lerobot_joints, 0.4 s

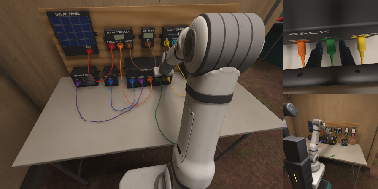R joints 8 14 113 10 24 -17, 618 -66 74, 49 0 -87, 1 -100 0, 32. Torso joints 274. Base. Head -8 44. Camera 5 138 550, 71 -10 -70, -14 -99 0
{"j1.pos": 8.4, "j2.pos": 14.3, "j3.pos": 113.0, "j4.pos": 10.4, "j5.pos": 23.8, "j6.pos": -17.2, "grip.pos": 29, "t1.pos": 274.4, "forward.pos": 0.0, "left.pos": 0.0, "turn_left.pos": 0.0, "pan.pos": -8.1, "tilt.pos": 44.1}

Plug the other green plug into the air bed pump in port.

{"j1.pos": 8.7, "j2.pos": 11.0, "j3.pos": 114.9, "j4.pos": 10.2, "j5.pos": 25.3, "j6.pos": -17.2, "grip.pos": 29, "t1.pos": 274.5, "forward.pos": -0.1, "left.pos": 0.0, "turn_left.pos": 0.0, "pan.pos": -8.1, "tilt.pos": 44.1}
